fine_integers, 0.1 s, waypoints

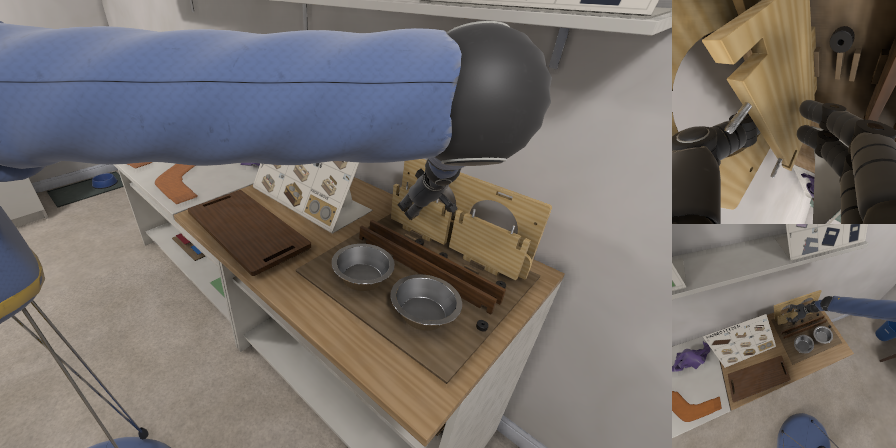R 966 -448 123, 56 37 -74, -81 41 -41, 30, tips 0 -27 177, 15 26 178, -15 26 178. Base. Camera 55 -794 685, 68 48 -56, 57 -82 0
96640,-44783,12344,-13965,19620,-357,3037,0,-2703,17654,1517,2585,17795,-1517,2584,17795,0,0,0

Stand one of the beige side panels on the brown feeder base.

96618,-44780,12358,-13997,19569,-412,2125,0,-2197,17654,1517,2077,17796,-1517,2077,17796,-26,59,-4
